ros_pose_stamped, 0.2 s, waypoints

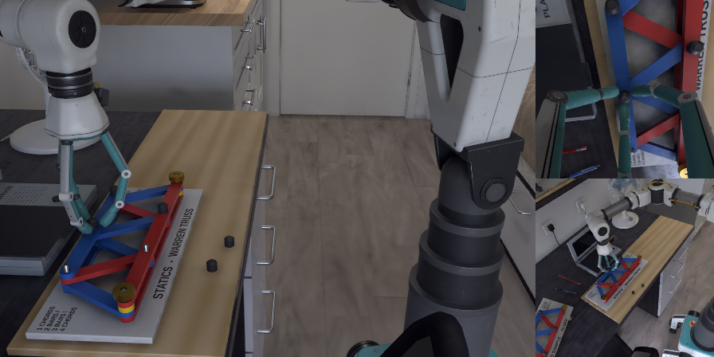R 617 -14 69, 0 0 -100, -63 78 0, 19, tips 0 -16 200, 14 8 199, -14 8 199. Base. Camera 495 778 513, -16 -88 -44, -98 19 0
pose: {position: {x: 0.6173, y: -0.0142, z: 0.0692}, orientation: {x: -0.333, y: 0.943, z: 0.001, w: 0.001}}
gripper: {position: 0.0193}
thumb: {thumb_x: 0.0000, thumb_y: -0.0162, thumb_z: 0.1995}
index: {index_x: 0.0142, index_y: 0.0083, index_z: 0.1995}
middle: {middle_x: -0.0136, middle_y: 0.0076, middle_z: 0.1992}
base: {forward: 0.0000, left: 0.0000, turn_left: 0.000}

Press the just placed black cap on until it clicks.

pose: {position: {x: 0.6173, y: -0.0145, z: 0.0711}, orientation: {x: -0.333, y: 0.943, z: 0.001, w: 0.001}}
gripper: {position: 0.0223}
thumb: {thumb_x: 0.0000, thumb_y: -0.0172, thumb_z: 0.1995}
index: {index_x: 0.0144, index_y: 0.0084, index_z: 0.1994}
middle: {middle_x: -0.0151, middle_y: 0.0088, middle_z: 0.1992}
